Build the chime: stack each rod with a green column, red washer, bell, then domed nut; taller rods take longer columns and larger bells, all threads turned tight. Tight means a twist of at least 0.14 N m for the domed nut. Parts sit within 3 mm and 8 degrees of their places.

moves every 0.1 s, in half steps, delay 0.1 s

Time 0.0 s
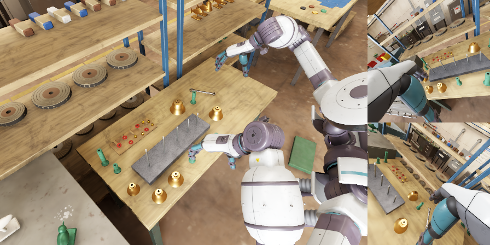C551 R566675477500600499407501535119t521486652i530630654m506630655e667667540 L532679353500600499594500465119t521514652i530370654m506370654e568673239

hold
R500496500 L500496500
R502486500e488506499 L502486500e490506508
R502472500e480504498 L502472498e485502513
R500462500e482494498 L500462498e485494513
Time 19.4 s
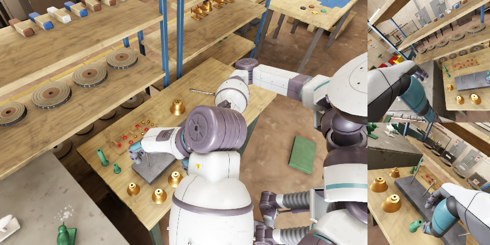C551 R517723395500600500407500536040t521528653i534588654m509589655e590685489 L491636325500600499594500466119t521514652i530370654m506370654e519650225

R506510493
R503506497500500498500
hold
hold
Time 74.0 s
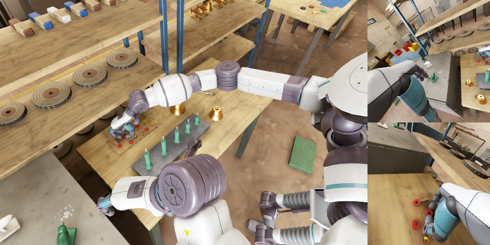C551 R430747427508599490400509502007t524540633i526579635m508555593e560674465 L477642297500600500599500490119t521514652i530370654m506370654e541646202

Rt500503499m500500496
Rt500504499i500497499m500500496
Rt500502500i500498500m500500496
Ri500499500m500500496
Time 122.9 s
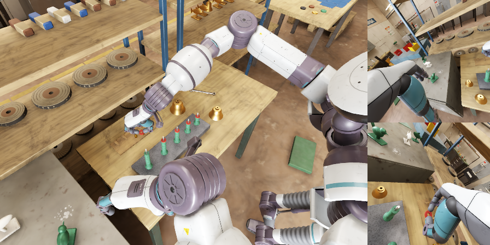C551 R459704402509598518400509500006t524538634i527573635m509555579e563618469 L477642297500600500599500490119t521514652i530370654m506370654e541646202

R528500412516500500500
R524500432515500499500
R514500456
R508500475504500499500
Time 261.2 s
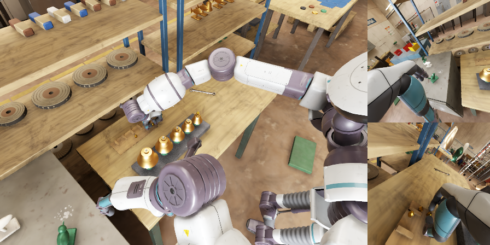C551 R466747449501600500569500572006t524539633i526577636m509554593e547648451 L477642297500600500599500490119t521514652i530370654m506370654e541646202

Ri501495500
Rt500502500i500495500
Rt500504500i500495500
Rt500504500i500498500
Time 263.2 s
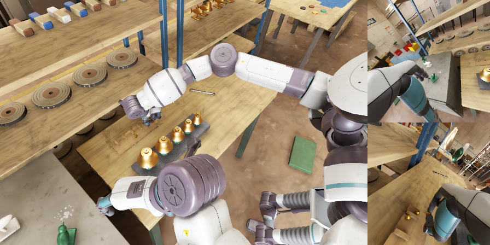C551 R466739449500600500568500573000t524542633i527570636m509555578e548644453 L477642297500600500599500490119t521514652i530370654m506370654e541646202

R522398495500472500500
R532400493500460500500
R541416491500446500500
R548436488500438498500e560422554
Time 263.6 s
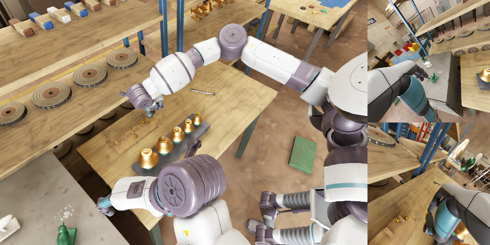C551 R471718447500600500549500587000t524542633i527570636m509556578e555628461 L477642297500600500599500490119t521514652i530370654m506370654e541646202

R552458487500434498500e560434552
R550472487498434500500
R550490489498436500500
R545494490498438500500
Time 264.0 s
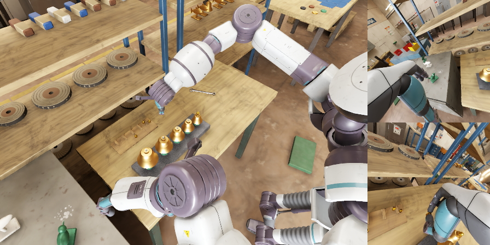C551 R482710444500600500502500600000t524542633i527570636m509556578e568614473 L478642297500600500599500490119t521514652i530370654m506370654e542646202

R537500490498448500500
R531504491498458500500
R529506490500460500500e542490532
R533508491500456500500e547494535
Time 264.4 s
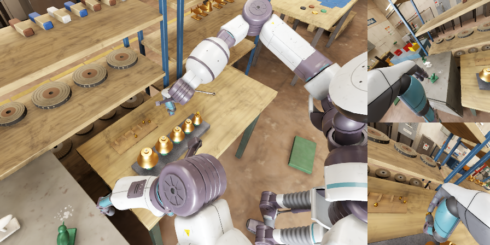C551 R490710442500600500466500594000t524542633i527570636m509556578e579611482 L478642297500600500599500490119t521514652i530370654m506370654e541646202

R539508490498448500500e562494545
R547508490498440500500
R552510489498434502500
R550510487498434502500e591542568
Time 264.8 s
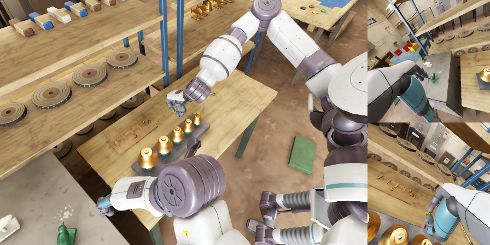C551 R498712439501600501431500573000t524542633i527570636m509556578e591609490 L477642297500600500599500490119t521514652i530370654m506370654e541646202

R550510487498434500500e592550564
R547512490498438500500e587532550
R539510490496446499500e575528539
R531506491496456499500e564542535
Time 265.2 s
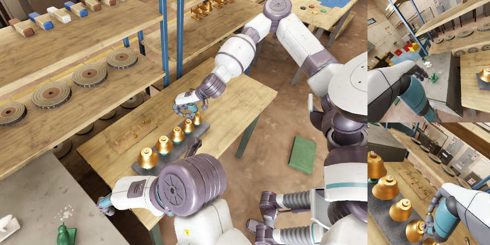C551 R508714437500600501406500534000t524542633i527570636m509556578e608616502 L477642297500600500599500490119t521514652i530370654m506370654e541646202

R520504494498470500500e544536524
R513506499498484500500e524518512
R504502501498492500500
hold
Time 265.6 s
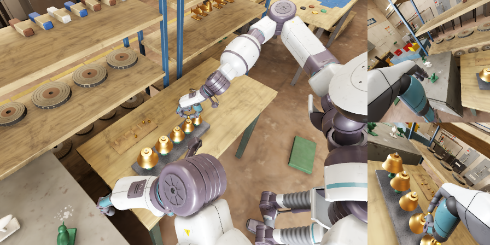C551 R512715435500600500401500515000t524542633i527570636m509556578e617622507 L478642297500600500599500490119t521514652i530370654m506370654e541646202

R500500500
R500500500498500500500
hold
hold
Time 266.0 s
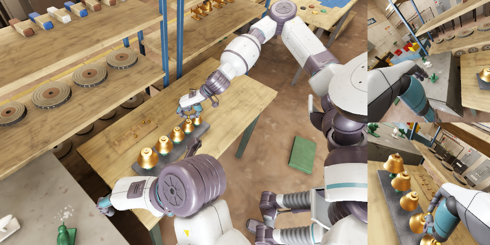C551 R512715435500600500401500514000t524542633i527570636m509556578e618622507 L477642297500600500599500490119t521514652i530370654m506370654e541646202

hold
R500502500
R500506500
R500510500
R500512500
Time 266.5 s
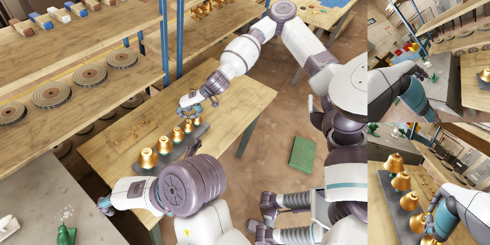C551 R512716435501600499401501514000t524542633i527570636m509556578e618623507 L477642297500600500599500490119t521514652i530370654m506370654e541646202

R500510500
R500510500
R500510500
hold
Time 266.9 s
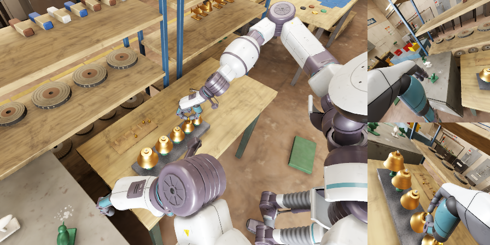C551 R512718436500600500401501514000t524542633i527569636m509556578e618624507 L477642297500600500599500490119t521514652i530370654m506370654e541646202

R500500500
hold
hold
hold
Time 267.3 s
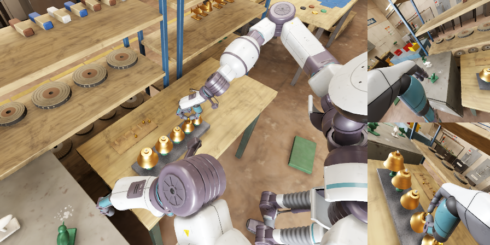C551 R513718436500600499401501514000t524542633i527569636m509556578e618624507 L477642297500600500599500490119t521514652i530370654m506370654e541646202

hold
hold
hold
hold
R500498498
hold
R500500500
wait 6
R500500500500506500500
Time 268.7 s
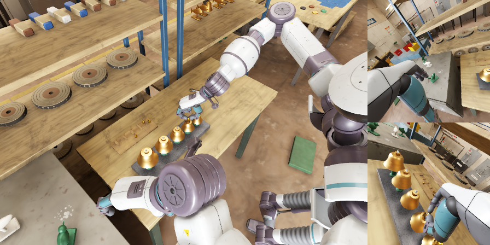C551 R513718436500600499401501514000t524542633i527569636m509556578e618624507 L477642297500600500599500490119t521514652i530370654m506370654e541646202

R500500500502516500500
R502500498502534500500
R502500498500554500500
R502500498500576500500e428498472
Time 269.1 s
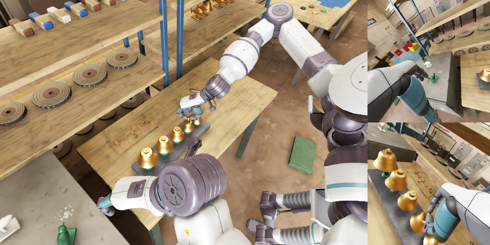C551 R513718436500600500405500531000t524542633i527570636m509556578e615625506 L478642297500600500599500490119t521514652i530370654m506370654e541646202

R504502499502596500500e403490458
R503502497502606498500
R503502497503610497500e386502440
R501502496503610497500
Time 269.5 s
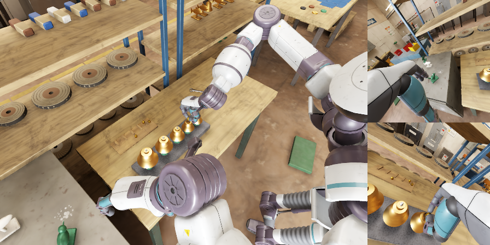C551 R514718435500600499447501585000t524542633i527569636m509556578e598625499 L478642297500600500599500490119t521514652i530370654m506370654e541645202

R501502496503610497500e404494433
R501502496503610497500e414460425 Le500500500
R499502496503610497500e425446424
R499502496503610497500e445468443
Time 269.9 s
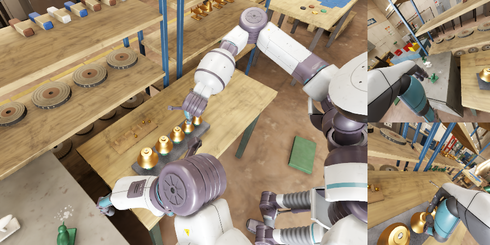C551 R515718434500600499524501597000t524542633i527569635m509556578e580622486 L478642297500600500599500490119t521514652i530370654m506370654e541646202

R497502497501610496500
R497502497501610496500e478526489
R496502499500610498500
R496502499500610498500e506522512
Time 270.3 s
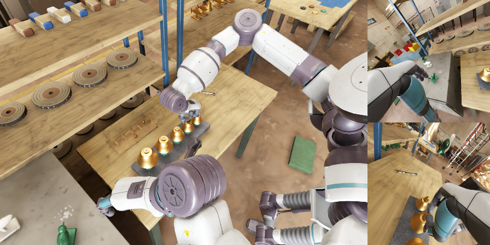C551 R514718433500600500587500550000t524542633i527569636m509556578e571621479 L477642297500600500599500490119t521514652i530370654m506370654e541646202

R496502499498610500500
R496502501498610500500
R495502503498610500500t501508497i502491494
R495502503498610500500
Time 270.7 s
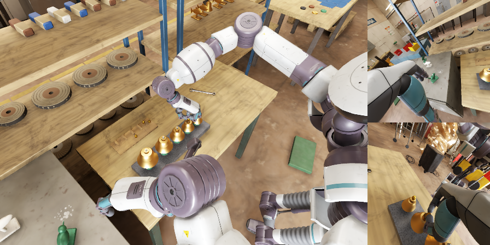C551 R513718433500600500596500473000t524542633i527569636m509556578e575626483 L477642297500600500599500490119t521514652i530370654m506370654e541646202

R497502505498610502500
R497502505498610502500
R499502506498612502500
R498502508497612503500e600494557
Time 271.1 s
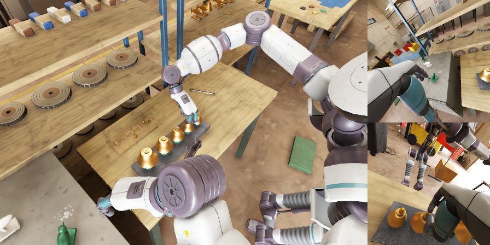C551 R512718433501600501548500412000t524542633i528570635m509556578e588629494 L477642297500600500599500490119t521514652i530370654m506370654e541646202

R500502508497610503500e601482551
R501502506497606503500e598474540
R503502507497600503500
R503502505497584503500
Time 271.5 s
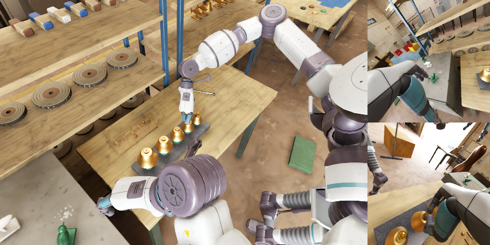C551 R511718434501600501472501404000t524543633i528570635m509556578e607625503 L477642297500600500599500490119t521514652i530370654m506370654e542645201

R503502503497564503500e545474510
R503502503498542502500
hold
R504500501500504502500
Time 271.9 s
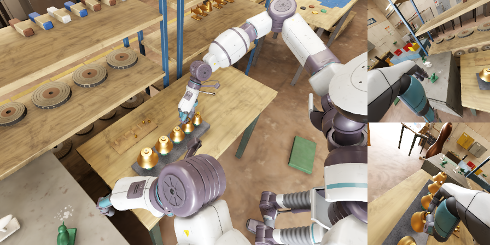C551 R511718435500600500436500423000t524543633i528570635m509556578e616618505 L477642297500600500599500490119t521514652i530370654m506370654e541646202

hold
hold
R500500500500500500500
hold
hold
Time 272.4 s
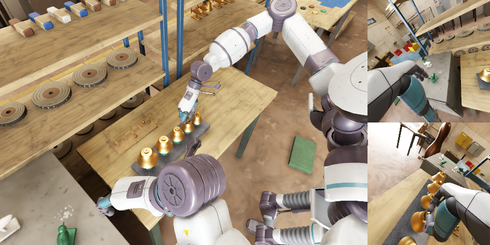C551 R511718435500600500436500423000t524543633i528570635m509556578e616618505 L477642297500600500599500490119t521514652i530370654m506370654e541646202

hold
R500500500
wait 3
R502502500t501505498i501493496
R504502499500498500500t500502499i500498499
R504502499500494500500t500499500i500501500
R504502499500490500500
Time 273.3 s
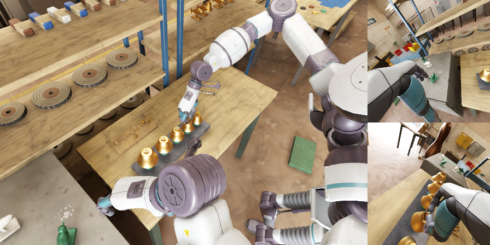C551 R511718435500600500437500423000t523543633i527570635m509556578e616618505 L477642297500600500599500490119t521514652i530370654m506370654e541646202

R504502501500474502500t500498500i500501500
R502502500500456502500t500498500i500501500
R500502500500432500500t500496500i500504500
R498502500500414498500t500494500i499509499m500499505
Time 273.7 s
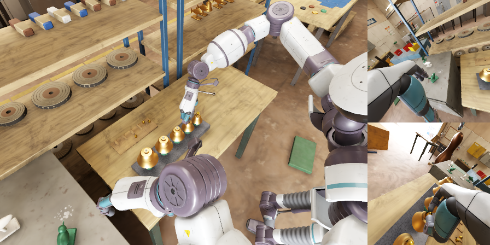C551 R512718435499600500457499410003t523541633i527573636m509556578e616623506 L478642297500600500599500490119t521514652i530370654m506370654e541646202

R498502500500402498500i499510499m500498509
R498500498500394498500t501498501i499505500m500498509e403520458
R499500496500390498500m500500508
R499498496500390498500i500498500m500501506
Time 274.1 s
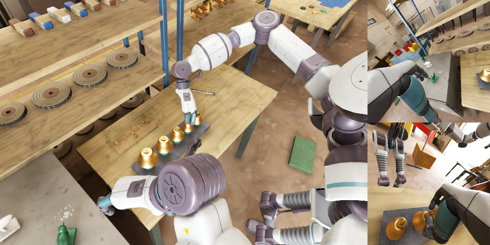C551 R512718435498600499528499404011t524536633i526582635m509553587e601632502 L477642297500600500599500490119t521514652i530370654m506370654e542645202

R500502498503390497500e403500439
R498500500504390499500
R500500498504388499500
R500498498504388499500e435480444
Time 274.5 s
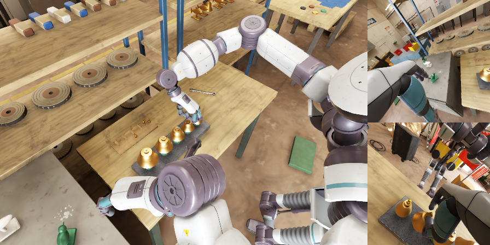C551 R513719434499600498588500453011t524536634i526580635m509554592e583633491 L477642297500600500599500490119t521514652i530370654m506370654e541646202

R500498498504388499500
R500498500504390499500e459452454
R500498500504390501500m500500501e470438458
R500498500504390501500
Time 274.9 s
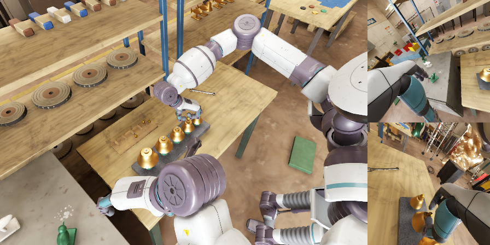C551 R513718434500600497595500532011t524536634i526580635m509554592e573627482 L477642297500600500599500490119t521514652i530370654m506370654e541646202

R502498500504388501500e502458490
R502500502503388503500
R500498502503390503500
R500500502502390502500
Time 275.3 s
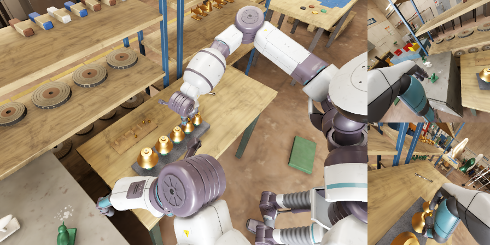C551 R513718434501600499542501591010t524536634i526580635m509554593e573618480 L477642297500600500599500490119t521514652i530370654m506370654e541645202

R498498502500388502500
R500498502499388504500
R500496502499390504500
R500498502499390504500e602496566
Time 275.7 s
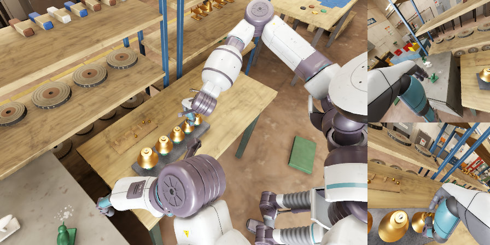C551 R513719434502600500464501593010t524536634i526580635m509554593e584614488 L477642297500600500599500490119t521514652i530370654m506370654e542646202

R500498500497388503500e613496564
R500500500497388503500
R500498500497402503500e606534557
R500496500495422503500e594564554
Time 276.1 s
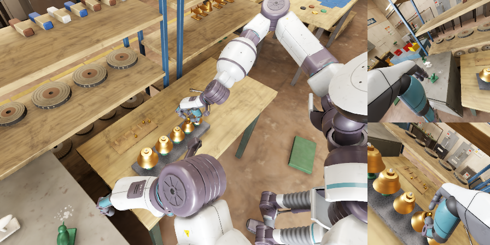C551 R513719435502600502408501539010t524536634i526580635m509554593e605614500 L478642297500600500599500490119t521514652i530370654m506370654e542646202

R498498502495452503500e563554537
hold
R498498500
hold
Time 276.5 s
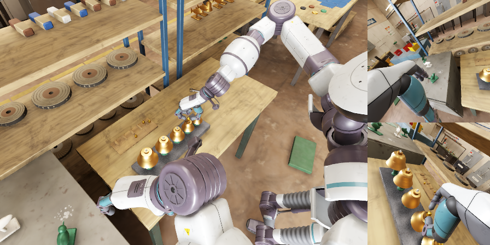C551 R513718435500600501401500511010t524536634i526580635m509554593e617622507 L478642297500600500599500490119t521514652i530370654m506370654e541646202

hold
R500500500
Rt500502499i500498500
Rt499504499i500496500
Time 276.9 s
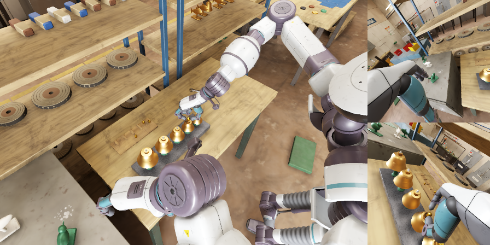C551 R513718435500600500401500512010t524536634i526580635m509554593e617622507 L478642297500600500599500490119t521514652i530370654m506370654e541646202

R498500498500502500500i500496501
Rt500503500i501496500
R500502498500502500500t500502500i500495500
R500502500500504500500t500502500i500495500
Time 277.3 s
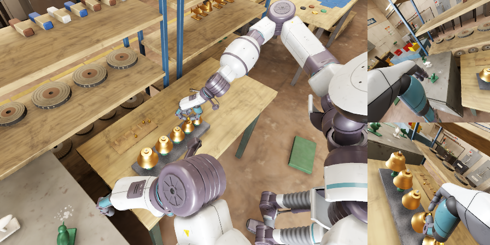C551 R513718435500600500401500513004t524540633i527575635m509554593e617622507 L477642297500600500599500490119t521514652i530370654m506370654e541646202

R500500500500506500500t500503500i500495500
R500500500500514500500t500504500i500495500
R500500500500526500500t500499500i500499500
R500500500500544500500t501502499i501497498m500500498
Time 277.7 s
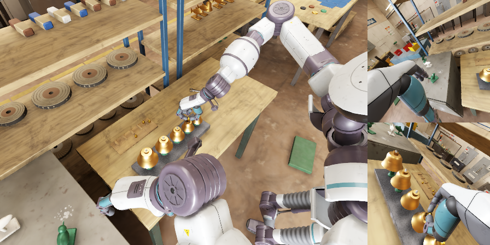C551 R513718435500600500402500520000t524542634i527571636m509554593e616623506 L478642297500600500599500490119t521514652i530370654m506370654e541646202

R500502500500564500500t501506497i501493496m500499496
R502502500500586498500t502509496i502491495e414494462
R502502500502602498500m500500496
R502504498502610498500t501509497i502490495m500500496e385500437
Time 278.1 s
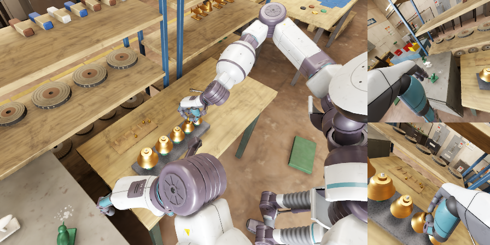C551 R513718435500600498425501566000t525543633i527570636m509554589e605623502 L478642297500600500599500490119t521514652i530370654m506370654e541646202

R500504498502610498500m500500496
R500504498503610497500m500500496e401514437
R500504498503610495500m500500496e413510439
R500504498503610497500
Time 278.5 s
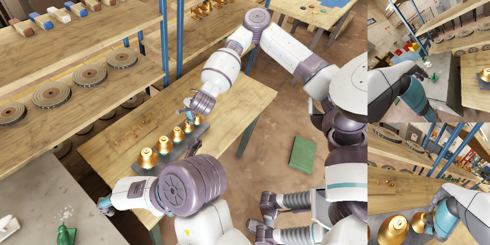C551 R514718434499600498496501600000t524543633i527570636m509554584e585625491 L478642297500600500599500490119t521514652i530370654m506370654e541645202

R500504498503610497500m500500496e447528461
R500504498501608496500
R500504498500608498500e477530485
R500506498500610498500m500502498
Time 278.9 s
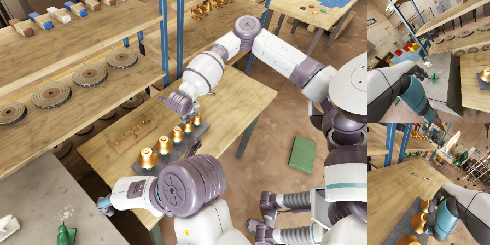C551 R514718434500600499568501573000t524543633i527570636m509554580e574630483 L477642297500600500599500490119t521514652i530370654m506370654e541645202

R500506500500610498500e501526504
R500506500498610498500
R498506500498610500500
R498506500498610500500e539520535
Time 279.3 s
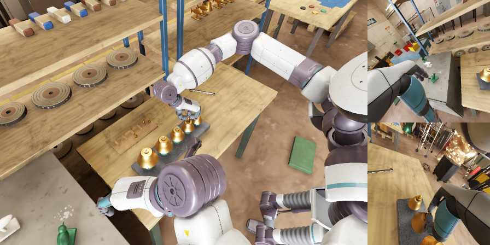C551 R514718433500600500600500502000t524543633i527570636m509556578e574635484 L477642297500600500599500490119t521514652i530370654m506370654e542645202

R498506500498610500500
R498506500498610500500
R500506502496610501500
R500506502496610501500e590506557
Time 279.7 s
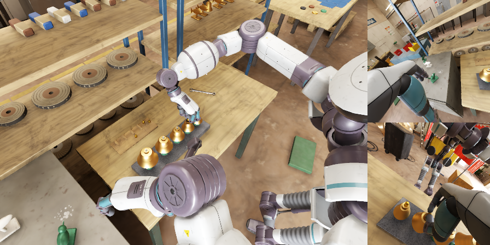C551 R513718433500600501571501430000t524543633i527570636m509556578e584638493 L477642297500600500599500490119t521514652i530370654m506370654e542646202

R500506502498612502500
R500506502498612502500
R500506502498608502500e601486545
R500504502498598502500
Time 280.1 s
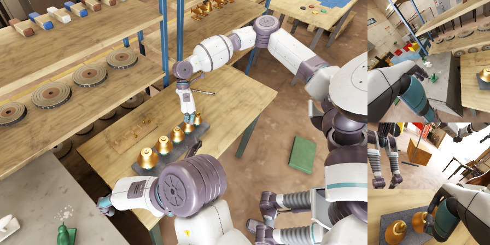C551 R512718434501600501499501400000t524543633i527570636m509556578e603638503 L478642297500600500599500490119t521514652i530370654m506370654e542646202

R500504502497588503500
R500504502497572503500e558468517
R502504502497556503500
R502504500498532502500
